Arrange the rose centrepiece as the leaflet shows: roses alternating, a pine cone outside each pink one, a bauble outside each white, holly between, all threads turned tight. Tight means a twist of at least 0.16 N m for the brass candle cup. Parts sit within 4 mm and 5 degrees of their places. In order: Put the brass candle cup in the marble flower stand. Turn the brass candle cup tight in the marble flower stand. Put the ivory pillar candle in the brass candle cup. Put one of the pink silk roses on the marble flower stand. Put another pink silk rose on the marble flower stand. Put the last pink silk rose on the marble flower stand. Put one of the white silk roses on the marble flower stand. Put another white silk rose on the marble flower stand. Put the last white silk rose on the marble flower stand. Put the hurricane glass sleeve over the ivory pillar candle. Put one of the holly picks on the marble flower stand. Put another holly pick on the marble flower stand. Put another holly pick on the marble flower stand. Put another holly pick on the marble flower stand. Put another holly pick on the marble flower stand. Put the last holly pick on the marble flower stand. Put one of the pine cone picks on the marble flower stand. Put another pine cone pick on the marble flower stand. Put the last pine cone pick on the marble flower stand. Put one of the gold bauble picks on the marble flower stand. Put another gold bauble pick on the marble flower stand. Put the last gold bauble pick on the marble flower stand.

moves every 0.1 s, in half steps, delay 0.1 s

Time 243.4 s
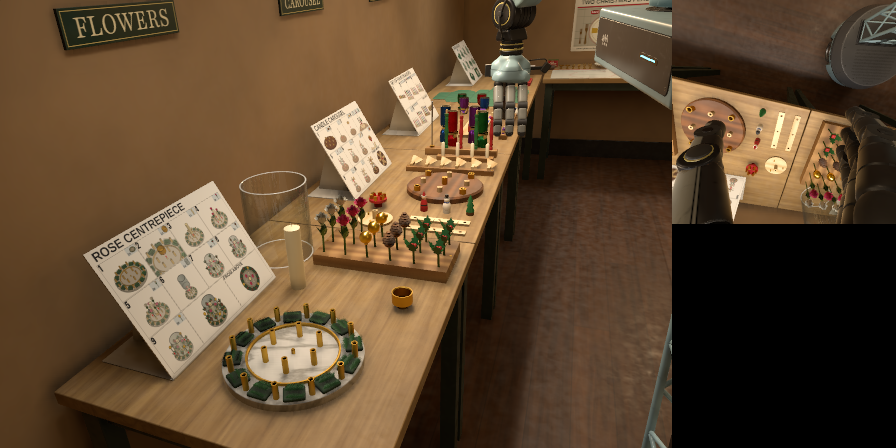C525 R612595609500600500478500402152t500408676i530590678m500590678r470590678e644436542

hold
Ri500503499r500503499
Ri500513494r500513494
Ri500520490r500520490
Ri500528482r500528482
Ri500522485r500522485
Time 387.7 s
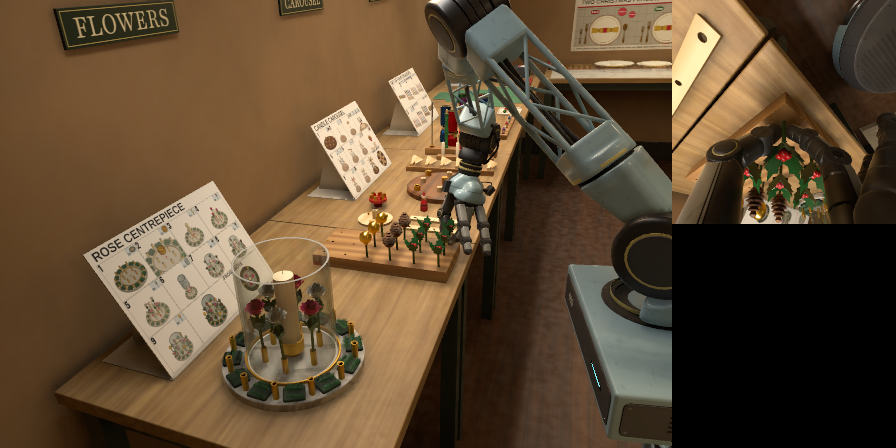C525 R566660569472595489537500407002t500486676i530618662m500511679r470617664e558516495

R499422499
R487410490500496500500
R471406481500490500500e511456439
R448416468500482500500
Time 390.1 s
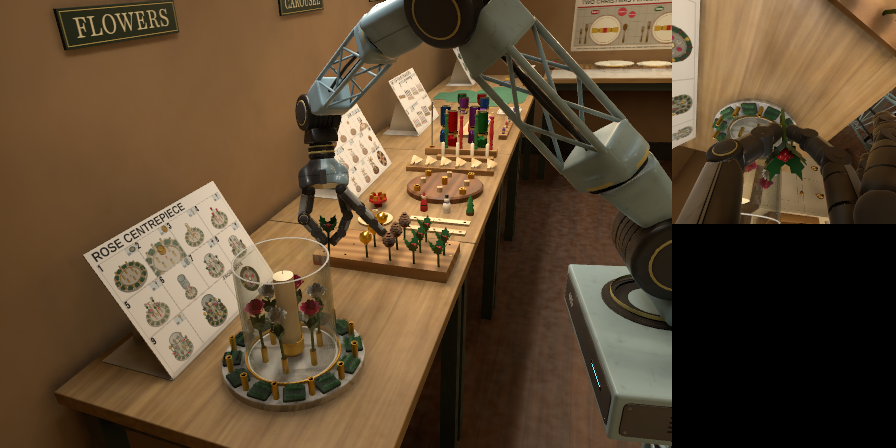C525 R484631516502595469600500506002t500486676i530617664m500511679r470619662e542509455

R408516440500466503500e454538476
R408518440500474500500e451542476
R412522442500480500500
R431522454
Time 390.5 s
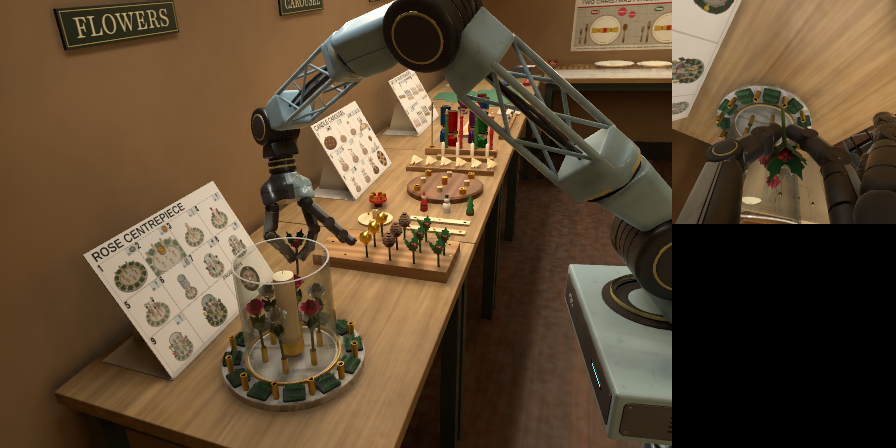C525 R464635502510595471595499531002t500486676i530617664m500511679r470619662e531519450

R454522470500496503500
R475520482
R490516493
R500510500
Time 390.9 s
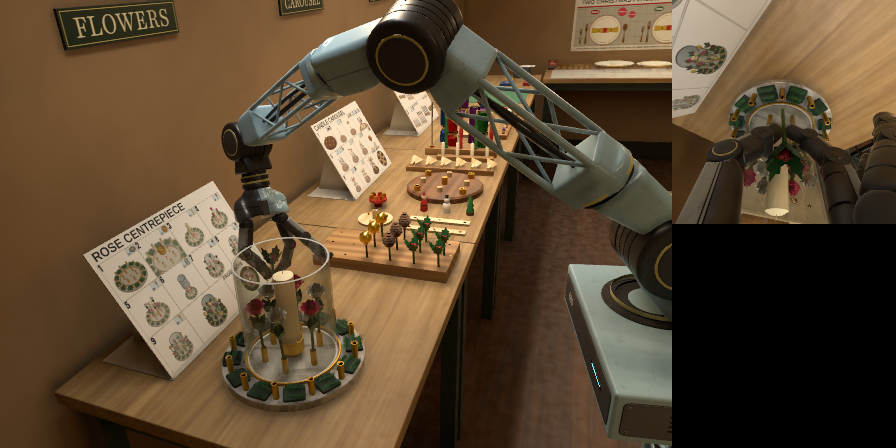C525 R455639496511595472594500534002t500486676i530617664m500511679r470619662e527523448

R501508501
hold
hold
hold
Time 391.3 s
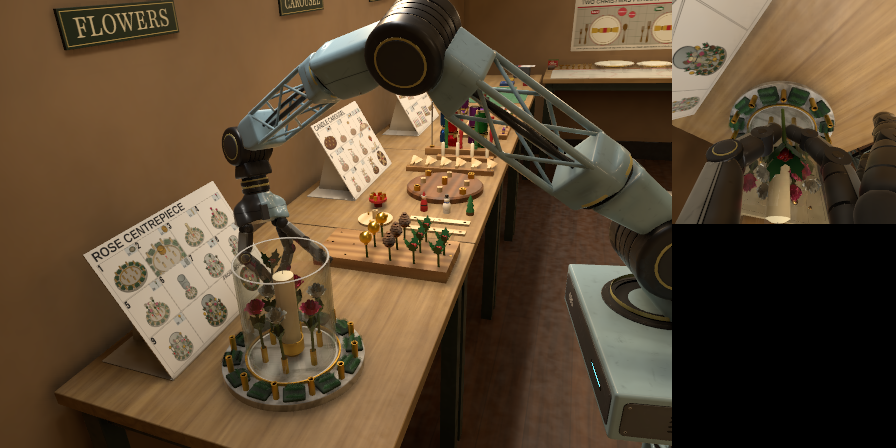C525 R456641496510595471594500534002t500486676i530617664m500511679r470619662e527523449

R497518503498500496500
R496536504498500493500
R494540503498500490500
R494526500500500492500
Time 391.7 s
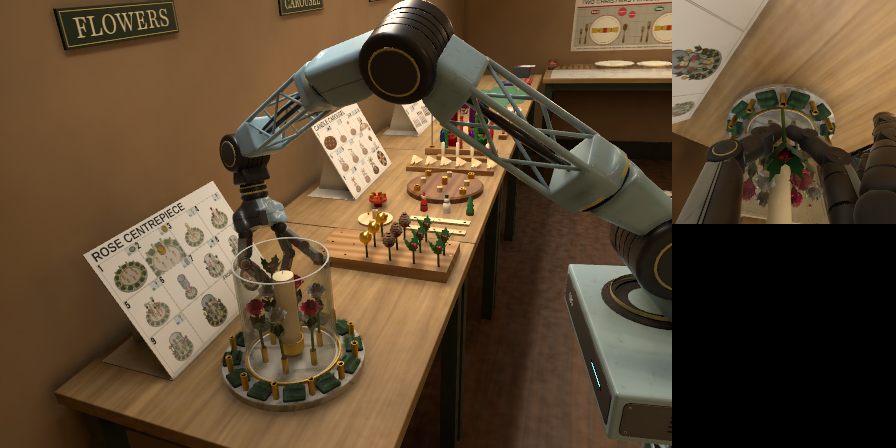C525 R455646497514594470594497534002t500486676i530617664m500511679r470619662e524528450

R498516496
R501520496499500499500
R503520497
R500524500
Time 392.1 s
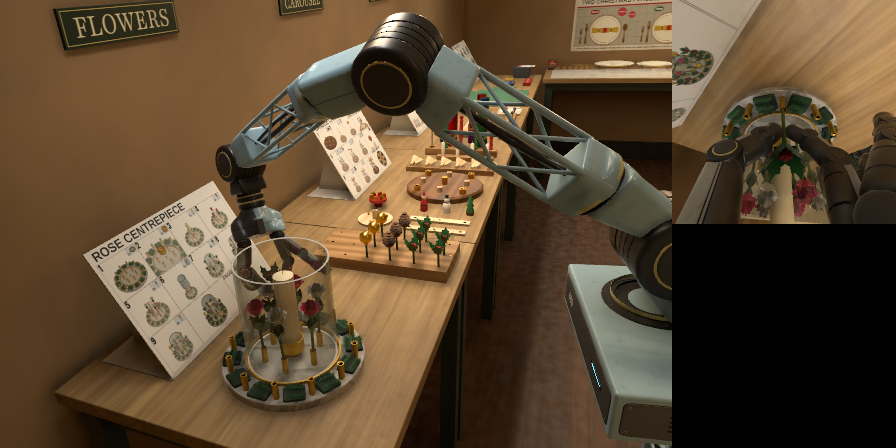C525 R455650496516594470594495534002t500486676i530617664m500511679r470619662e522531451

R499530501
R500532500
R500528500
R500520500
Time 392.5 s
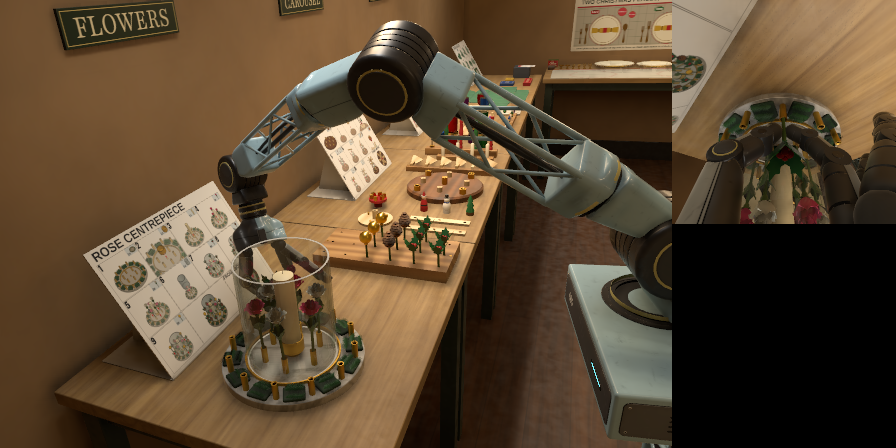C525 R455656496516594470594495534002t500486676i530617664m500511679r470619662e520534451

R500510500
hold
hold
Rt500501500i500499500m500497499
R501498501i500499500m500499500
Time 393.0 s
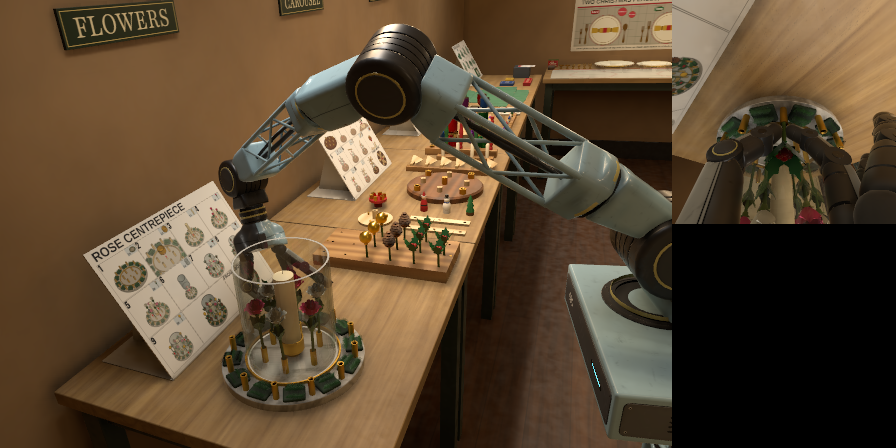C525 R455657496516594470594495534002t500486676i530616664m500511679r470619662e520534452

Rt500499500i500501500m500501500
hold
Rt500499500m500501500
R499498501t500498500m500501500
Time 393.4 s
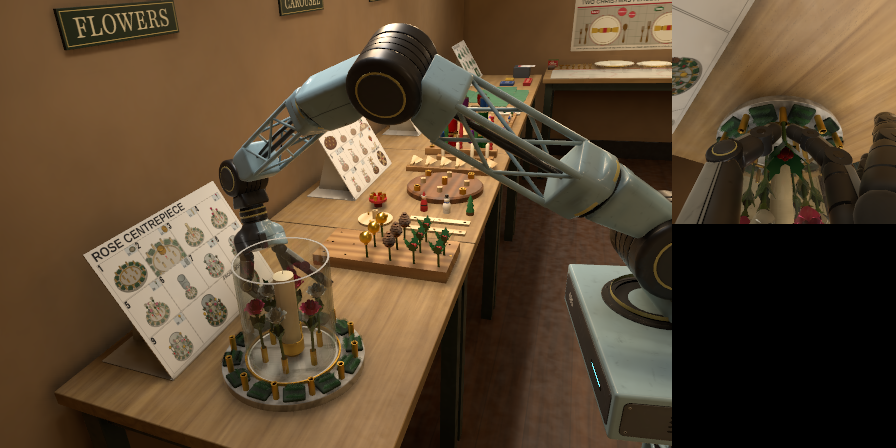C525 R455657496516594470594495534004t500485676i530618663m500512679r470619662e520534452

R496488510502500507500t500497500m500503500
R494476524503500511500t500494500i500502498m500507500r500502498
R491460538502500510500t500492499i500505496m500509499r500504497
R490454548502500504500i500506495m500507499r500505496
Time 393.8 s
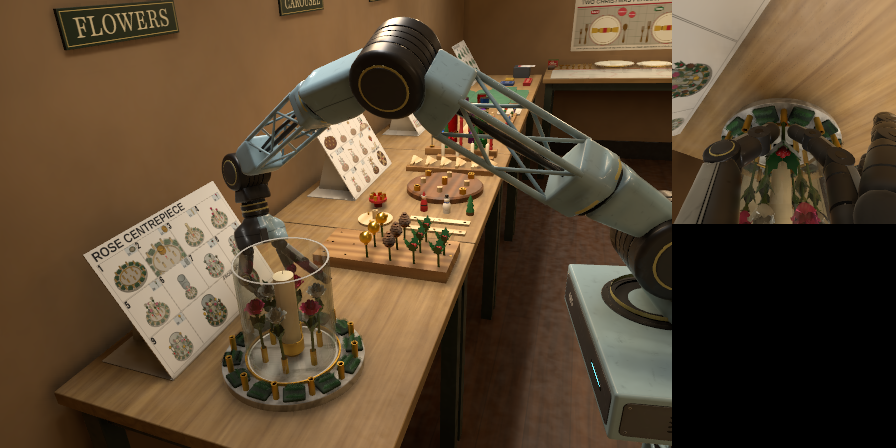C525 R454652501511595471594500534015t500480676i530619662m500518679r470619662e522531453

R511460552t500496500i500505495
R543470551500502500500i500503497r500503497
R577478553500508500500i500502498r500502498
R592482554500514500500i500505496r500503497
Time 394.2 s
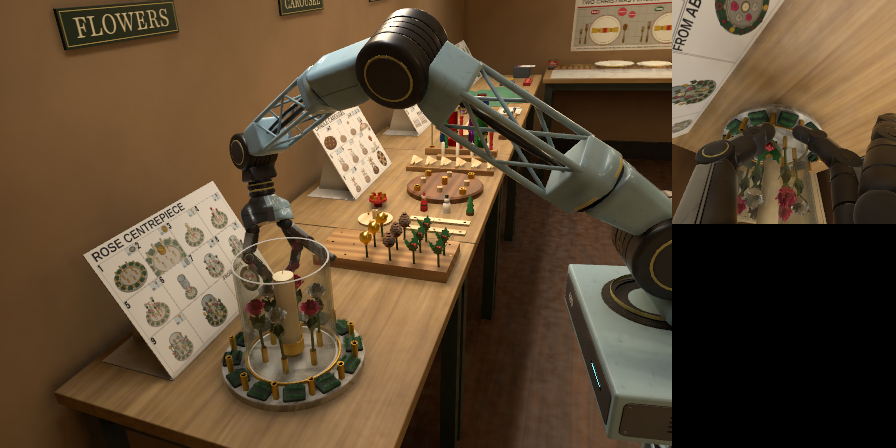C525 R460646511510595471595500532023t500476676i530621661m500522678r470621660e526527458

R603486554500518500500r500504496
R605488552500522500500i500503497
R603492551500526500500r500505496
R603492551499526499500e536470515
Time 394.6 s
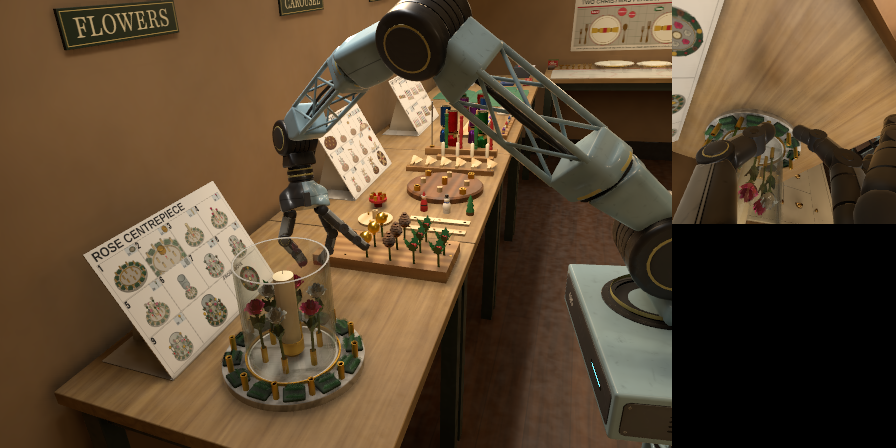C525 R478644521505595470598501520023t500476676i530625657m500522678r470621660e533520461

R602492552500526497500r500503497
R602492555500528497500
R601492556501528499500
R599492561500528500500
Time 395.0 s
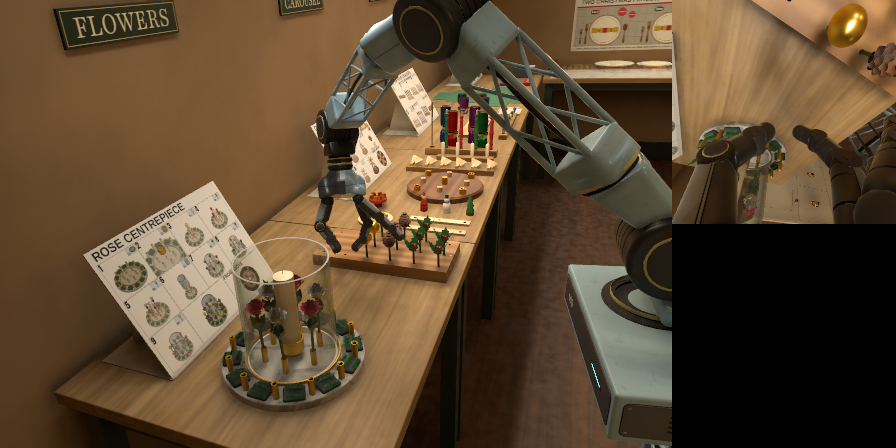C525 R499642531500595469600500501023t500476676i530625657m500522678r470625657e540514464

R595492562500528500500
R594492567499528499500
R593492571500528497500
R590492574501528499500
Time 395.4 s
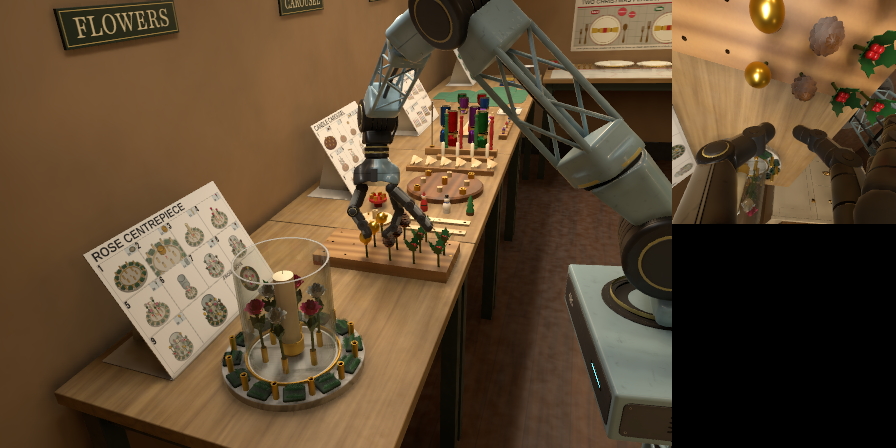C525 R518641544494595470598501481023t500476676i530625657m500522678r470625657e547511471

R586492575501528499500
R584492577500528500500
R582494580500528500500
R583494581500526500500
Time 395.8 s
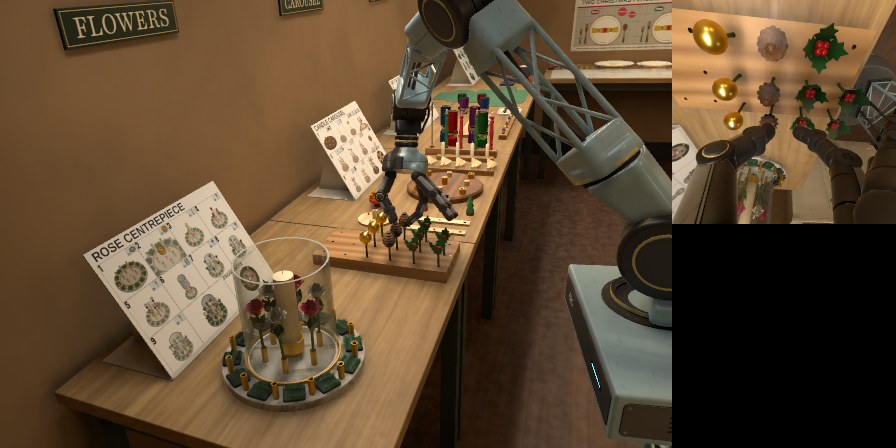C525 R537639562487595472592500460023t500476676i530625657m500522678r470625657e553512483

R582496583500526500500
R579502580500526500500
R573512577501524499500
R567522569501520499500
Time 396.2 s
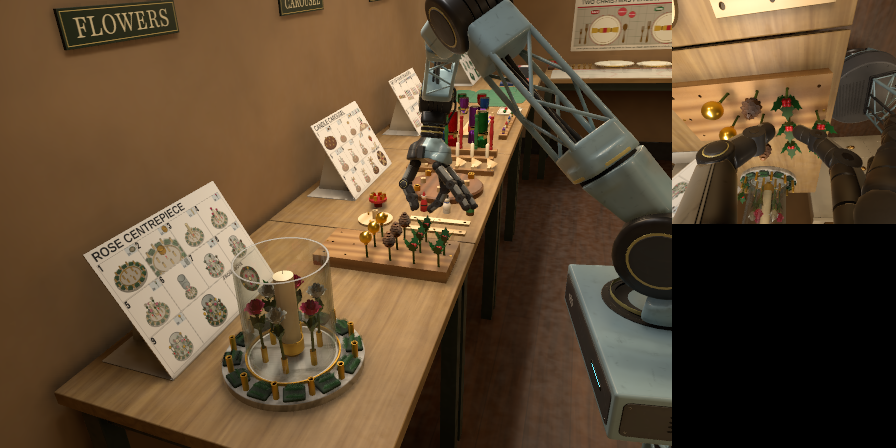C525 R551639576483595474584500446023t500476676i530625657m500522678r470625657e557515492

R547540547501514499500
R522558521501508501500
R493572487501504501500e479528513
R474576467
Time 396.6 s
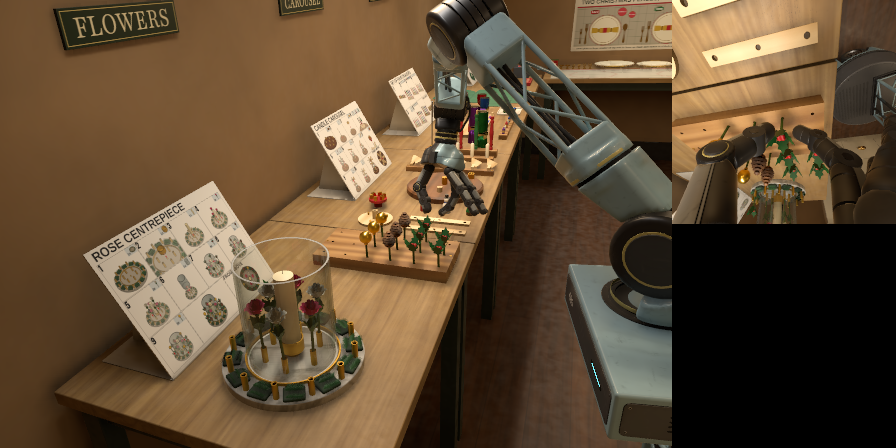C525 R558650584481595475579500438023t500476676i530625657m500522678r470625657e558523503

R466564460
R472546465
R484528476
R488516486
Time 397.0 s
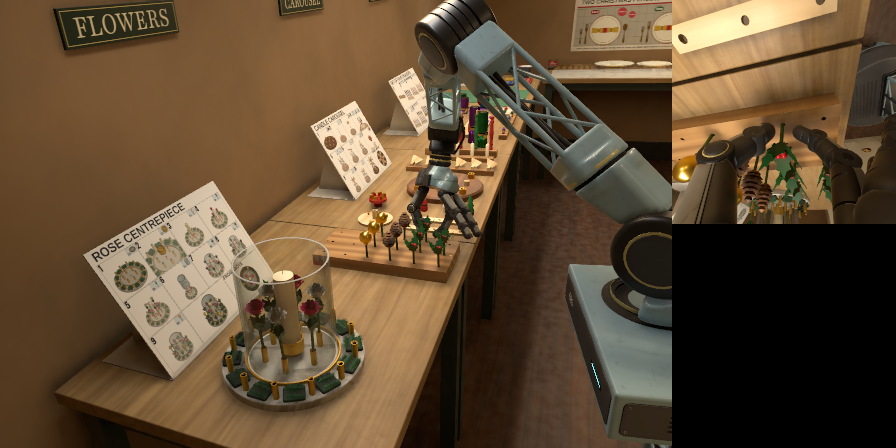C525 R553660577481595476579500438023t500476676i530625657m500522678r470625657e553526502

R494508492
R497504494
hold
hold
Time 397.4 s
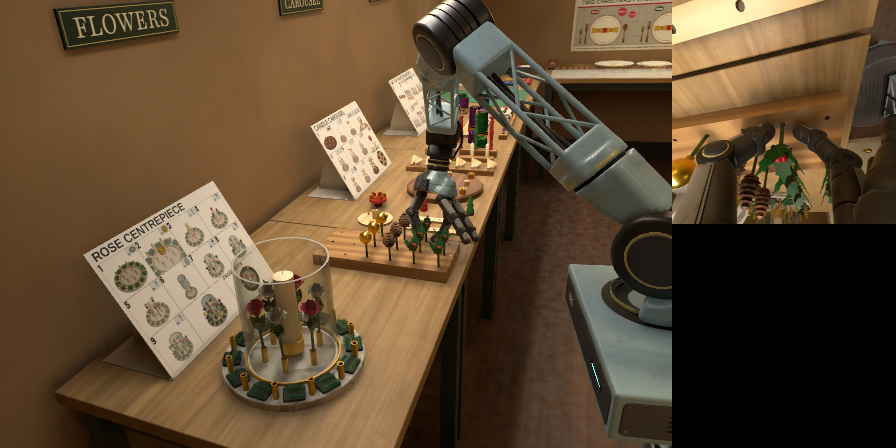C525 R552662576481595476579500438023t500476676i530625657m500522678r470625657e552526501

hold
R499496501t500503500m500499500
R496494502t500506500m500495500
hold
Rt500506500m500495500
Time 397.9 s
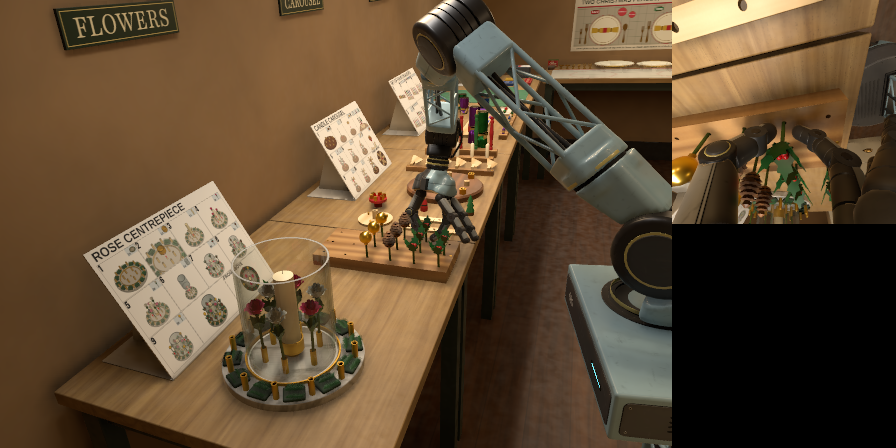C525 R551661576481595476579500438015t500480676i530625657m500519678r470625657e552526501

Rt500506500m500495500
Rt500506500m500495500
Rt500506500m500495500
Rt500506500m500495500
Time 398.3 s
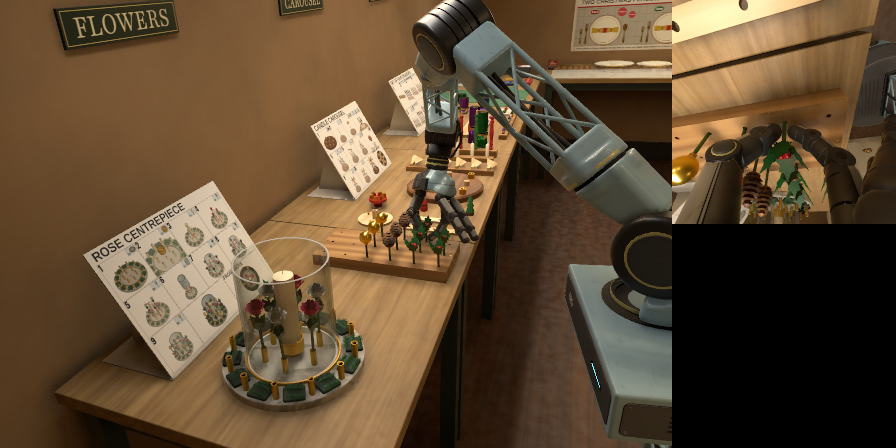C525 R551661576481595476579500438004t500486676i530625657m500514678r470625657e552526501

Rt500501500m500499500
Rt500502499i500497502m500497499r500497503
Ri500495504m500497498r500495505
R500498500t500503498i500494505m500495498r500494505
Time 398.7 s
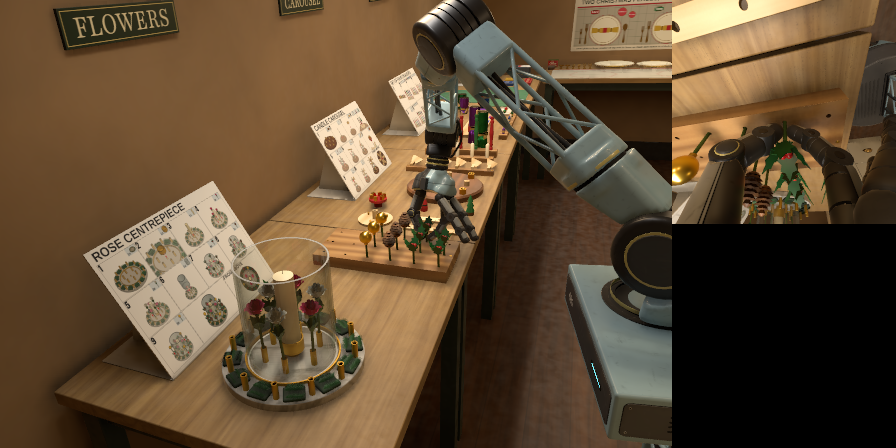C525 R551661576481595476579500438003t500487676i530623658m500513679r470624657e552526501

R500484500t500503499r500497502
R500466500i500496503
R500440500
R498422496
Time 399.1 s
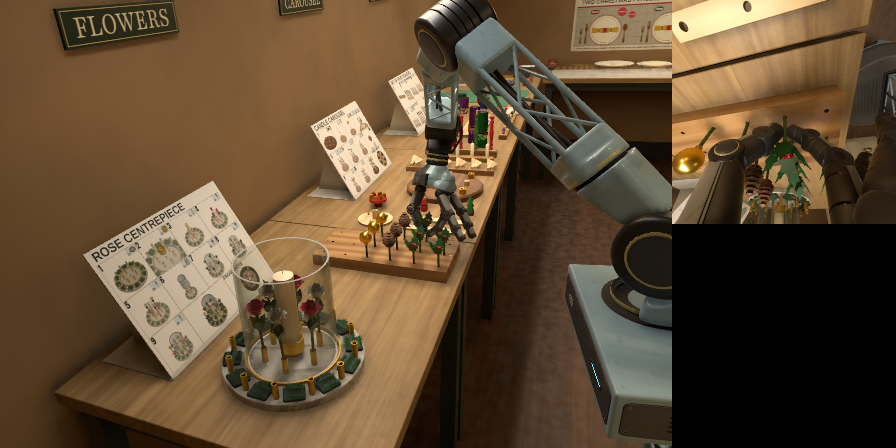C525 R551657576481595476579500438002t500488676i530618662m500513678r470615665e553524500

R491406489
R481402474500498500500
R468412456500494500500
R454426438499492499500
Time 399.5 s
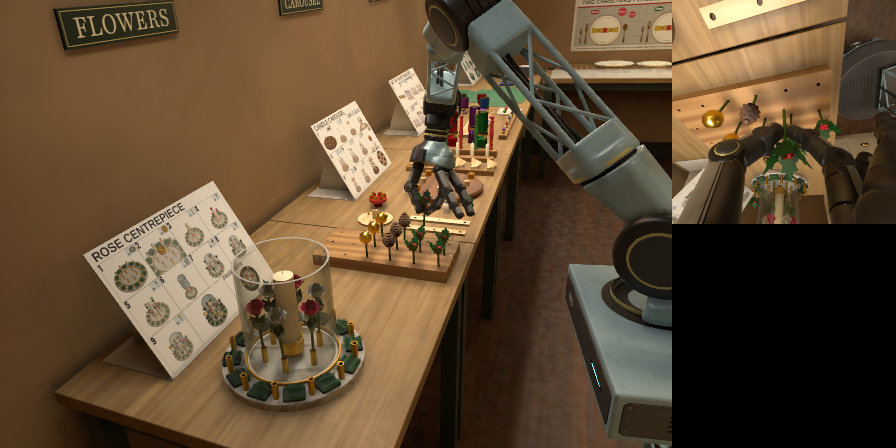C525 R549638573481595477579501439002t500488676i530617663m500513678r470615665e557515491

R441446425499490499500
R437460418499490499500i500499501r500505496
R435476414500488500500
R432484411499488501500
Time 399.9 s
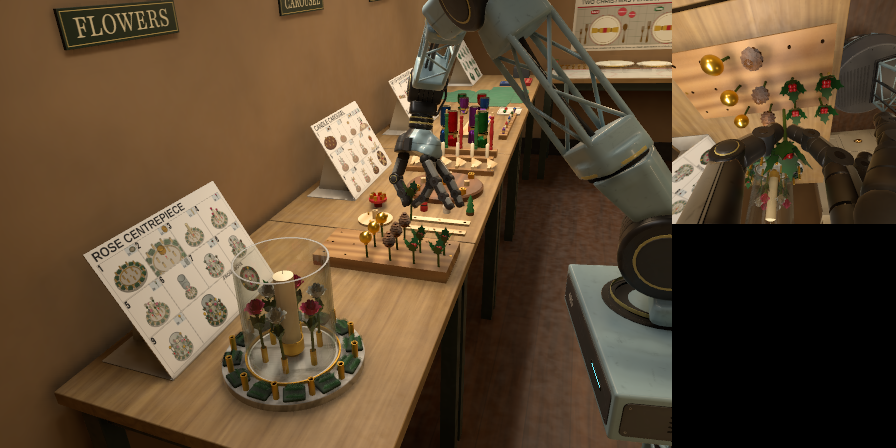C525 R537628558483595475583500444002t500488676i530616663m500513678r470615665e558505476

R431492410497488500500e495480438
R432498411499490499500e493486441
R432504411500490500500e494486445
R432506411499488501500
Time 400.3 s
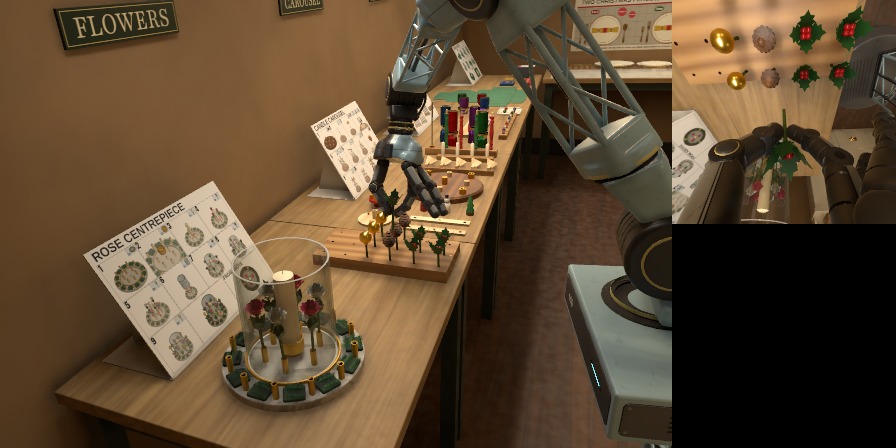C525 R524627540485595474587500451002t500488676i530616664m500513678r470617663e558500463

R432508411499488501500
R431510410499488499500
R431512410500490500500
R432512411500490500500
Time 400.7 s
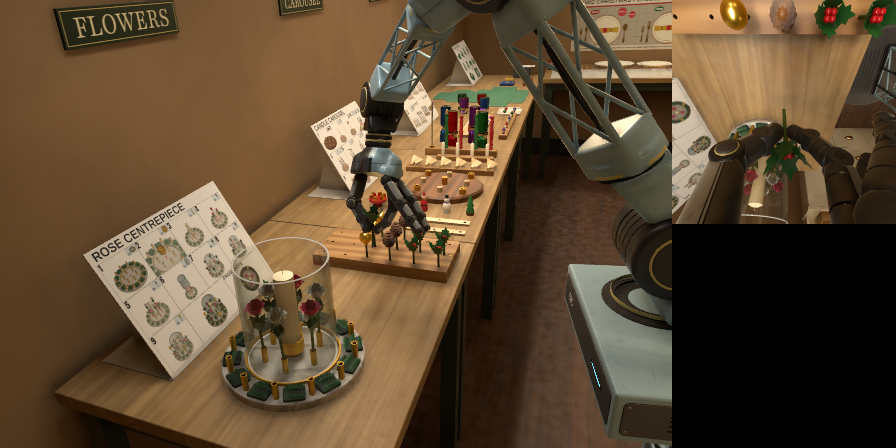C525 R508629519488595473591500459002t500488676i530616664m500513678r470617663e557498451

R434514413499490501500
R432514411499490501500
R434518413500492500500
R438520417500494500500
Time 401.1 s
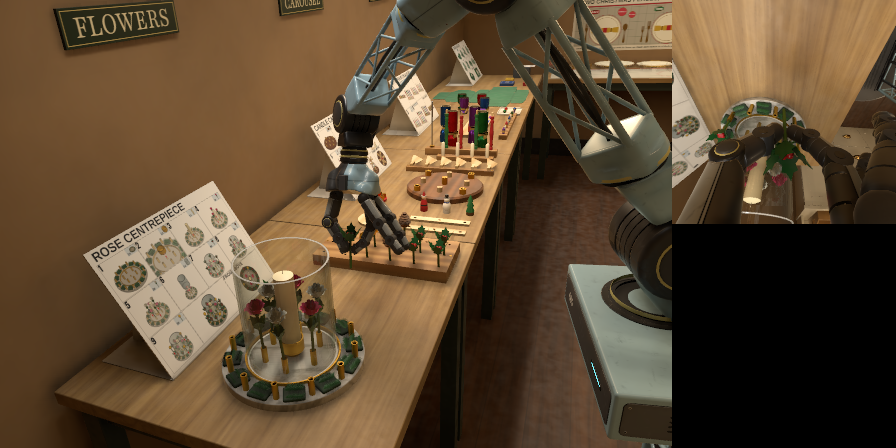C525 R497631504489595472593500464002t500488676i530616664m500513678r470617663e556498445

R451524435
R466524457499498501500
R482520478
R494516492
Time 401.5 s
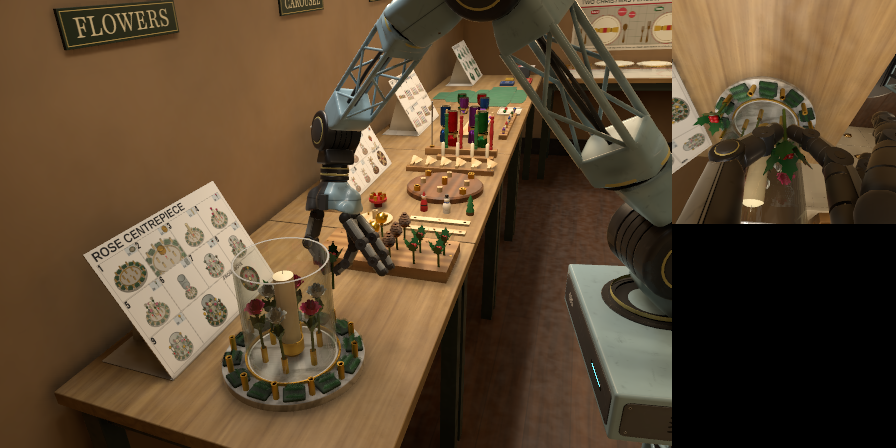C525 R488636492490595471594500466002t500488676i530616664m500513678r470617663e552499440

R500510500
R501506501
R500504500
hold
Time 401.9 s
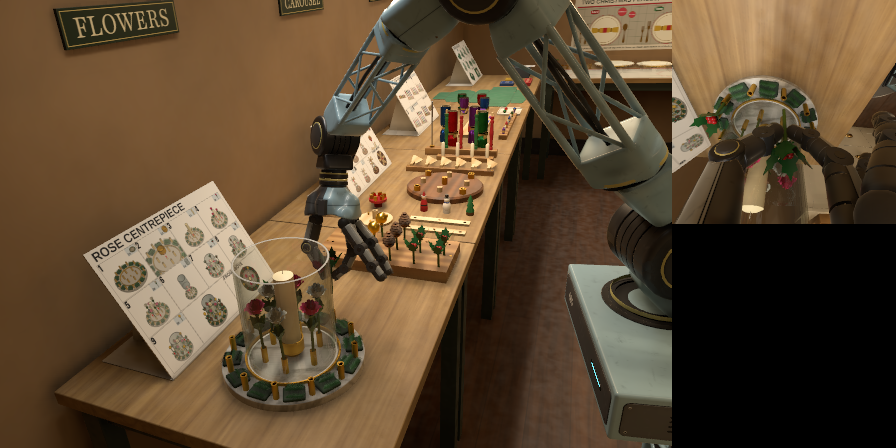C525 R488638491490595471594500466002t500488676i530616664m500513678r470617663e551500440

hold
hold
R500512503499500499500
R497526506496500496500
R495536506493500496500
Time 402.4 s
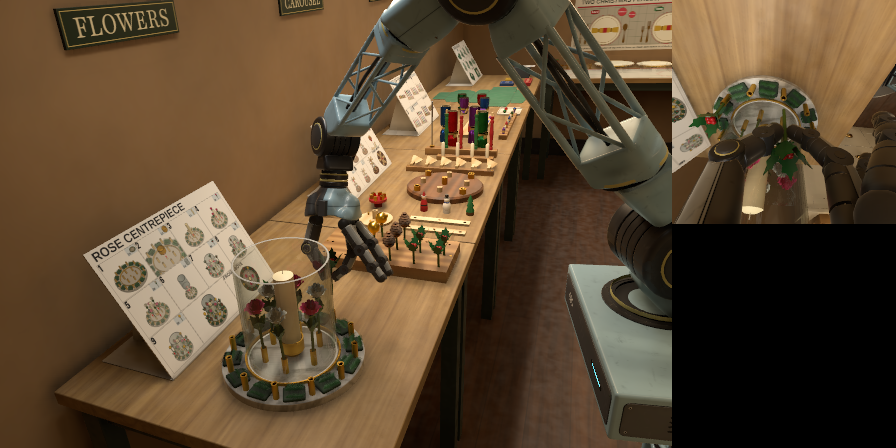C525 R488639491490595471594500466002t500488676i530616664m500513678r470617663e550501440

R494534503493500496500
R499528501
R499522501
R498518496
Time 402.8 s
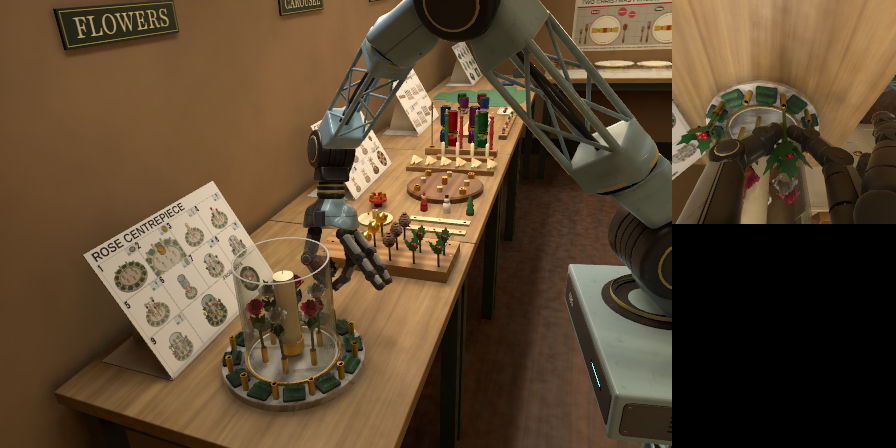C525 R487646492493594467594496466002t500488676i530616664m500513678r470617663e544506443

R498518493
R498520496
R500524500
R501530501
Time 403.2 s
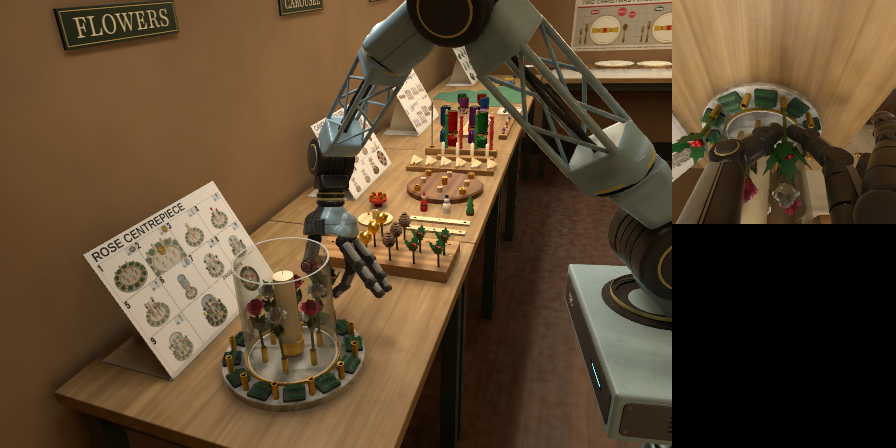C525 R486650491492594467594496466002t500488676i530616664m500513678r470617663e542508444

R501532501
R501528501
R500520500
Re491508497
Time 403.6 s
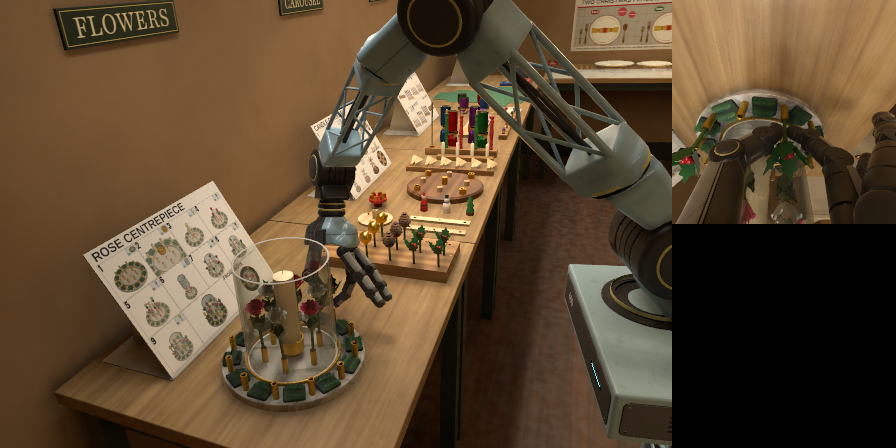C525 R487655492492594467594496466002t500488676i530616664m500513678r470617663e539510445

hold
hold
hold
R501500501t500502499m500497499r500502499
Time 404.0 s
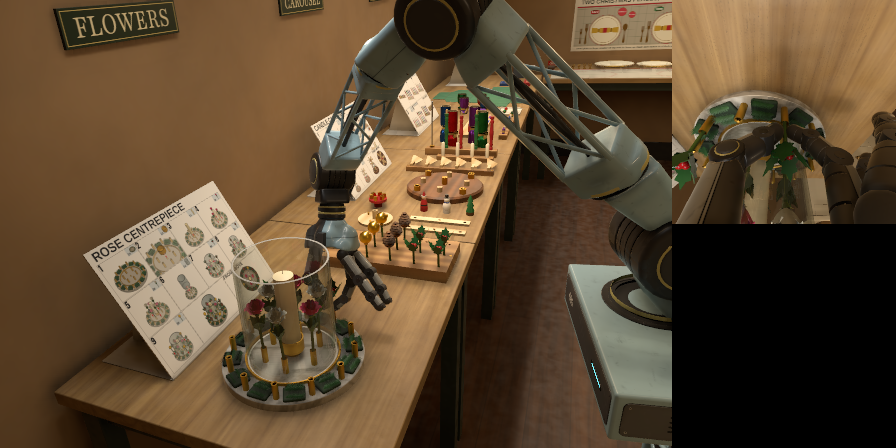C525 R486657491492594467594496466001t500488676i530616664m500512678r470617663e538511445

Rt500501500m500499500r500501499
R500498500t500499500m500501500r500499500
Rr500500501
Rt500498500m500502500r500498502
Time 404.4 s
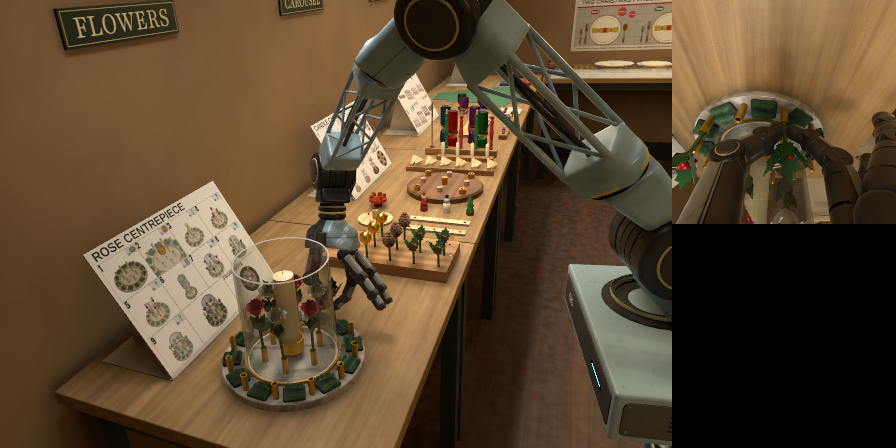C525 R487656491492594467594496466003t500488676i530616664m500513678r470617663e538511445

R501498501t500498500r500497502
R506490511504500504500t500496500m500503500r500497503
R511476524509500505500t500492500i500503498m500506500r500503497
R518460539509500505500t500491500i500506496m500508500r500508494
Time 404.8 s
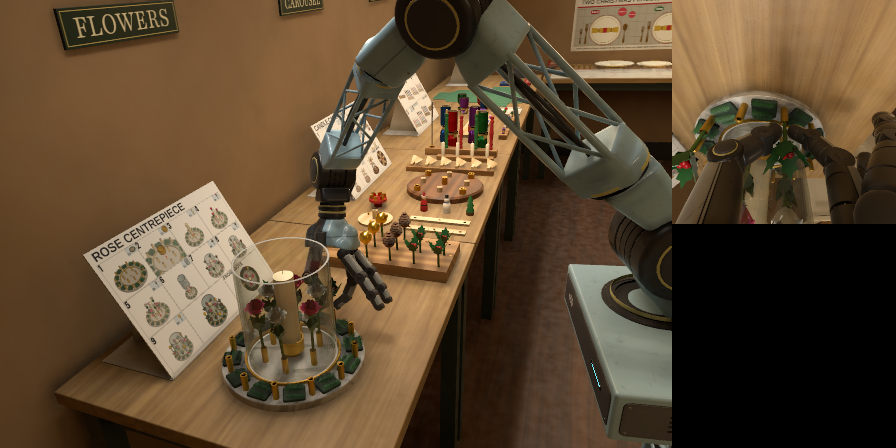C525 R487655493491595469594498466008t500485676i530616664m500515678r470615665e541509445

R526452552i500507495m500506500r500508493
R544458561500502500500i500505496m500502500r500506495
R563468568500506500500i500503497
R578478568500510500500r500502498
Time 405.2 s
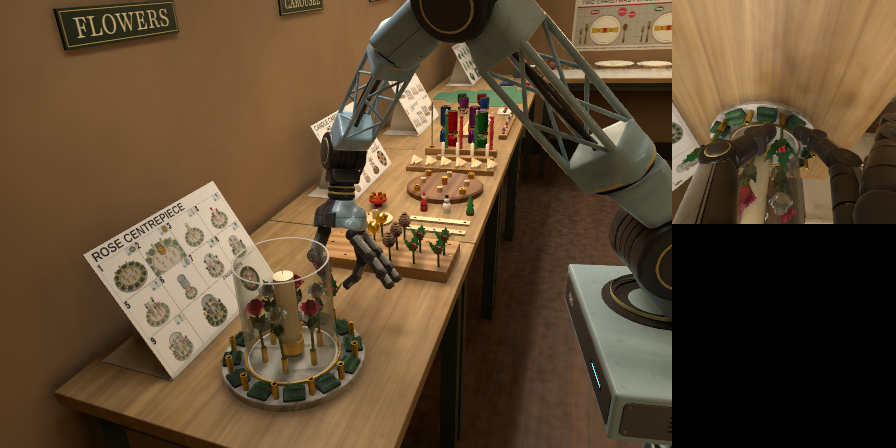C525 R494647503489595471594500465022t500477676i530623659m500522678r470623658e547505449

R586484570500514500500
R588486570499516499500i500504496
R590488568500520497500
R591488567501520499500
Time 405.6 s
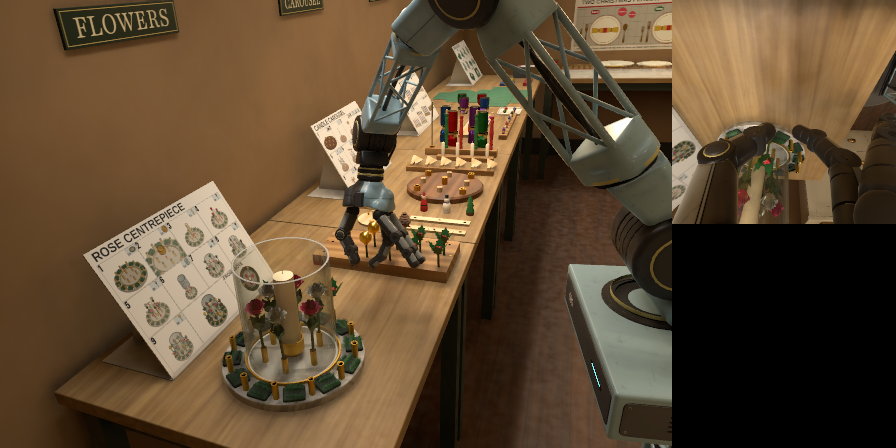C525 R511644517486595472590500456021t500477676i530621660m500521678r470624657e553502456

R591488567500520500500
R593488568500520500500
R593492568500520497500
R591490567501520499500
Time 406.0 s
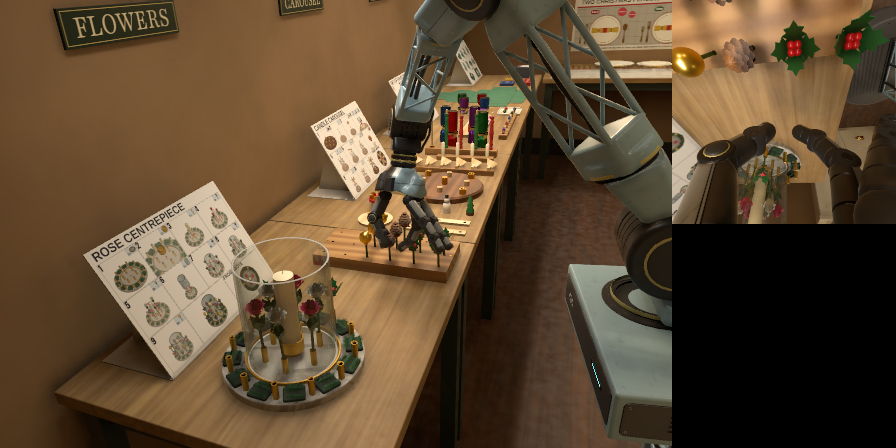C525 R527642530482595474584501445021t500477676i530622659m500521678r470624657e557500461

R591492567500522500500e514506538
R591494567500522500500
R591496567500520497500
R590498568501520499500
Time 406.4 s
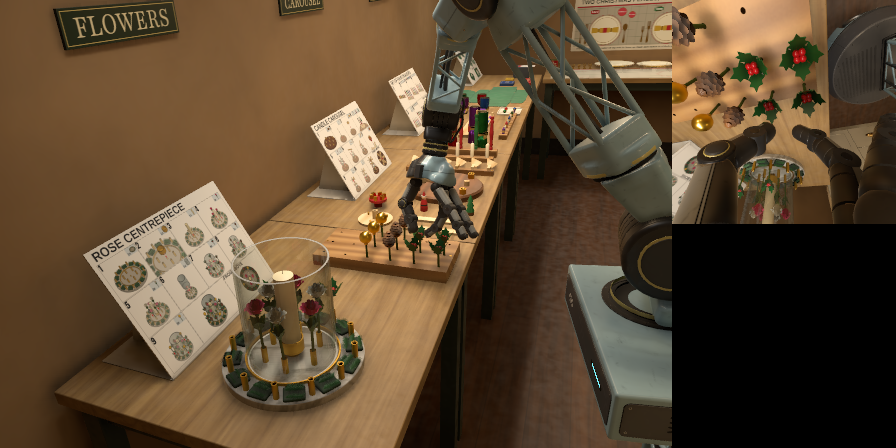C525 R547640545479595477573500432021t500477676i530622659m500521678r470624657e561501472

R590502568500520500500
R587510563500518500500
R575518554500516500500
R549536535501512499500
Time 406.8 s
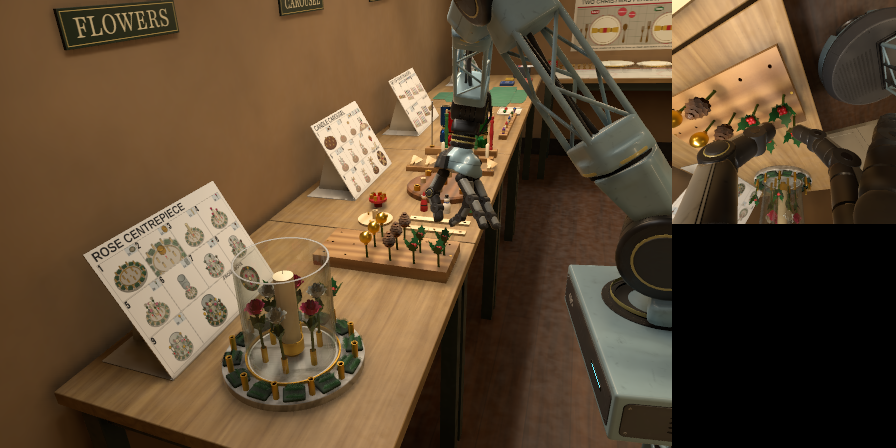C525 R565641558476595480564500423021t500477676i530622659m500521678r470624657e564505483

R520554514501508499500
R487570490
R467574474
R460562470
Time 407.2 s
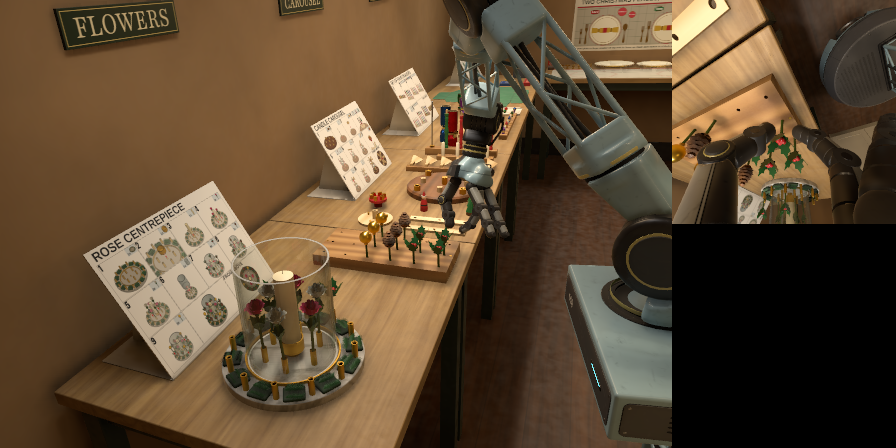C525 R567652560475595481560500420021t500477676i530622659m500521678r470624657e560511489

R465546473
R477526484
R486516489500502500500
R491508495
